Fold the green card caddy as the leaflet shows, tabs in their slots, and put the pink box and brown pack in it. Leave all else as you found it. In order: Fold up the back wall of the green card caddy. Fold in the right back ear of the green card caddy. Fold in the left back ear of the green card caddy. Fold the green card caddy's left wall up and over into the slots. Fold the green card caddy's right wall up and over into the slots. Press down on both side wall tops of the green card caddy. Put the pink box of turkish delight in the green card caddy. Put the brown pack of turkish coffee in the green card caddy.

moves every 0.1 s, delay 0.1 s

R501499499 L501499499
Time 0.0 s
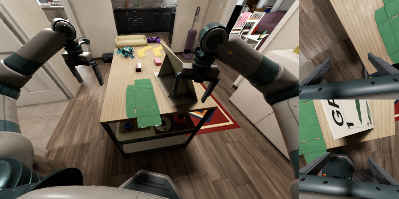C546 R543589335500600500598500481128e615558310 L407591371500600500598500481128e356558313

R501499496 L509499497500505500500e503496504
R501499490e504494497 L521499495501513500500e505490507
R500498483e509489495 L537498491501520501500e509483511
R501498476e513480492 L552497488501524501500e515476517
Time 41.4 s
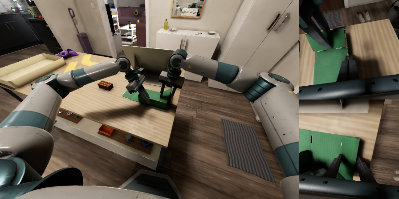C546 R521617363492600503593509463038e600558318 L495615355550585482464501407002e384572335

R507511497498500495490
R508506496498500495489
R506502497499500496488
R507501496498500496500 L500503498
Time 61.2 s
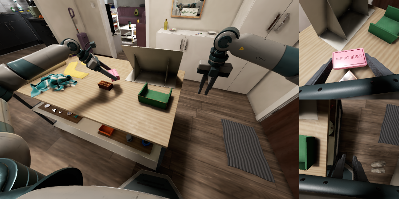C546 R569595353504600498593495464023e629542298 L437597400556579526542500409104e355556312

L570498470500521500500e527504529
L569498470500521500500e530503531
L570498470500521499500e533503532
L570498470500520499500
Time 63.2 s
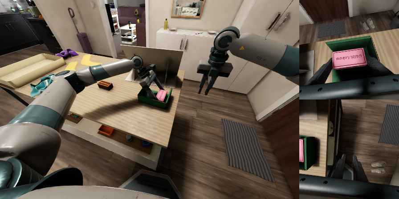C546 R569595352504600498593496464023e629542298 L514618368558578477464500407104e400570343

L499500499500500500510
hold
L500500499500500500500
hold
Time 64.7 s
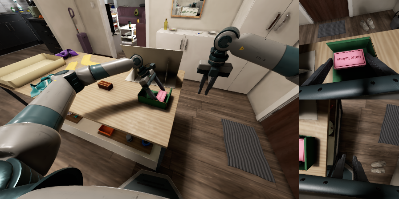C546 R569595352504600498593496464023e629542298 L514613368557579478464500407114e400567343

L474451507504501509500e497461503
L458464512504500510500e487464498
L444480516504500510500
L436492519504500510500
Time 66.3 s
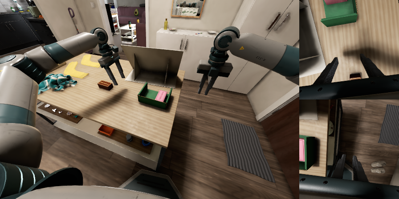C546 R569595353504600498593496464023e629542298 L441601390519598492462500407076e375548331

L433504519504501511500e489496491
L434506519505500511500
L443507517505500511500
L453508513504500510500
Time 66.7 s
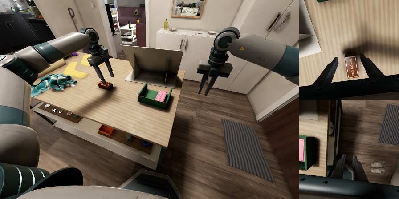C546 R569595353504600498593495464023e629542298 L417603398507600497462500408076e369546327

L471506508503500508500
L485503504
hold
hold
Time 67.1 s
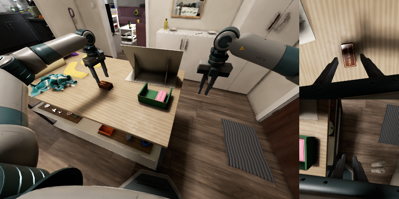C546 R569595353504600498593495464023e629542298 L410605400501600499462500408076e369547326

hold
hold
L501508499
L501518499
L501528499
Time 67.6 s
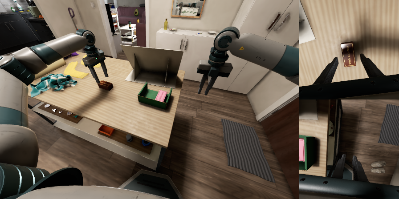C546 R569595353504600498593495464023e629542298 L410605400500600500462500408076e369547326

L501531500
L501528500
L501522500
L501514499
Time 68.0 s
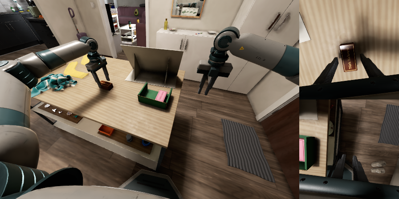C546 R569595353504600498593495464023e629542298 L410615400500600500462500408076e368551326

hold
hold
L500499499
hold
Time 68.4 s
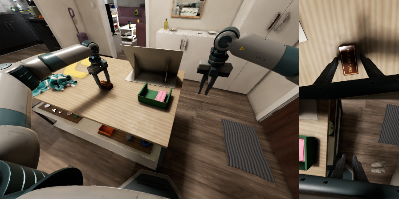C546 R569595353504600498593495464023e629542298 L410619400500600500462500408076e368553326

L500498499500500500460
L500498499500500500460
L501499499500500500460
L501499499500500500460
L501499499500500500490
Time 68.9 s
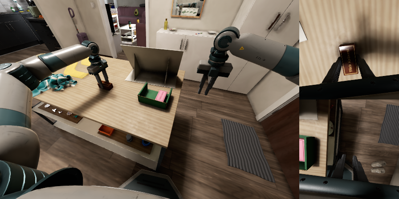C546 R569595353504600498593495464023e629542298 L410619400500600500462500408048e368553326

L501499499500500500490
L501493499501500500490
Re499500501 L501482499e502491501
L501467499500504500500e503485502
L502453498500512500500e504479502
L510448495500519500500
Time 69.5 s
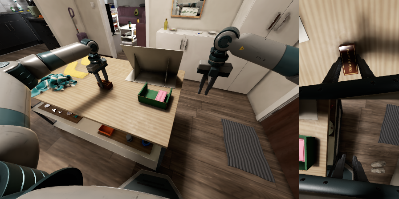C546 R569595352504600498593495464023e629542298 L410613400500600500460500408048e368549326

L522451491500523500500
L526462490500520500500
L520477492500513500500
hold
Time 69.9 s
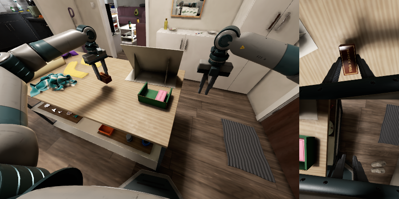C546 R569594353504600498593495464023e629541298 L415599399500600500442500419048e370544327

L503496498
L501498499500501500500
hold
hold
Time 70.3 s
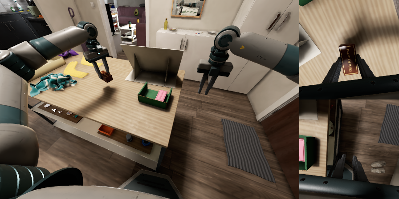C546 R569594353504600498593495464023e629541298 L417597398500600500438500422048e371543327

L511498495500508500500
L523498491500516500500
L538498486500522500500
L549497482500524500500e517499513
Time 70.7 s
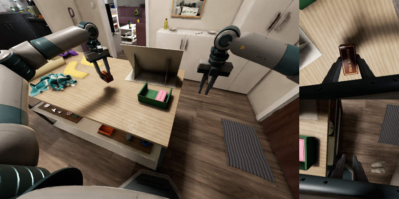C546 R569594352504600498593495464023e629541298 L420597397500600500432500426048e371543328

L556497480500525500500e521497515
L558497478500525500500e522497515
L558498478500525500500e526499517
L558498478499525499500e529499518
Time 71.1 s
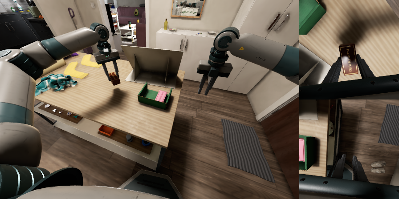C546 R569595353504600498593495464023e629542298 L438597390500600500413500450048e378543333

L558497478499525499500e532499519
L558497478499525499500e533497518
L558497478500525500500
L558498478500526500500
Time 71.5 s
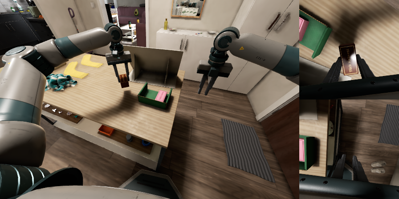C546 R569595352504600498593495464023e629542298 L457597384500600500403500476048e388542338

L558498478500526500500
L558498479500525499500
L558498478500525499500
L557499479500525499500
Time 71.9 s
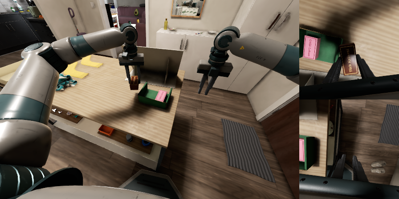C546 R569594352504600498593495464023e629541298 L473596378500600500400500501048e397541342

L552507480500525500500e541504513
L544519483500524500500e536510511
L529535488500517500500e522518507
L515546494e511525504
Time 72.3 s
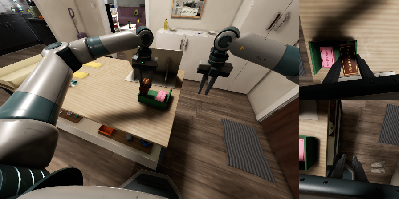C546 R569595352504600498593496464023e628542298 L491600372499600500405500531048e412544347

L505547497500504499500
L501539499
L500528499
L500518499
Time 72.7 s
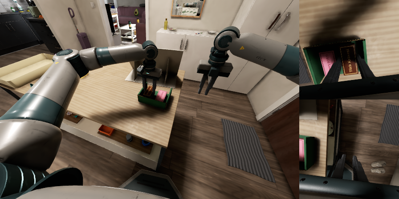C546 R569594352504600498593496464023e629541297 L494613371500600499407500537048e413550348

L499510499
L499504499501500500514
L499501499501500500511
hold
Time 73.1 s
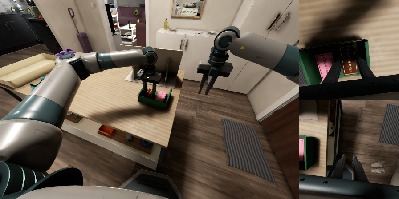C546 R569594352504600498593496464023e628541298 L494618371500600500407500537062e412553348

hold
hold
hold
L500484499
L499469499
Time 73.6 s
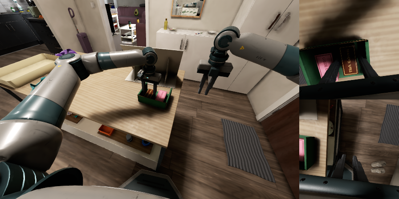C546 R569594352504600498593496464023e628541298 L494618371500600500407500537059e412553348

L497451500
L493443500
L481442503e488469495
L469446505e479470492
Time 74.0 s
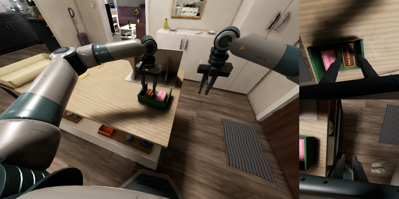C546 R569594352504600498593496464023e628541298 L492601371500600501407500537059e411544347

L455455507
L448462508
L448470508
L454475507
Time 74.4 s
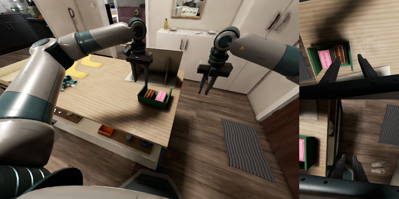C546 R569595352504600498593496464023e629541298 L480589374500600501407500537059e403538344

L469484505
hold
L494496500
hold
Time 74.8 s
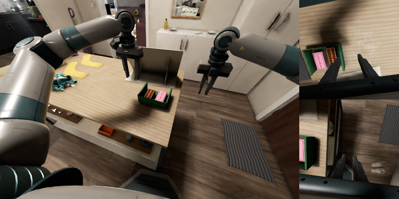C546 R569595353504600498593496464023e629542298 L470584375500600500407500537059e394536341

hold
hold
hold
hold
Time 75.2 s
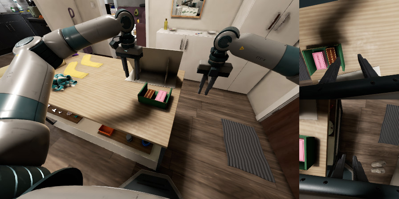C546 R569595353504600498593496464023e629542298 L470584375500600500407500537059e394536341

hold
hold
hold
hold
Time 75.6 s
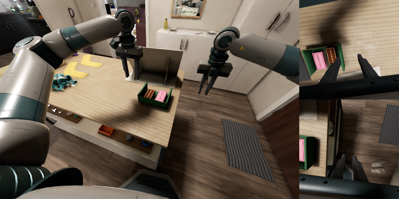C546 R569595352504600498593496464023e629541298 L470584375500600500407500537059e394536341

done
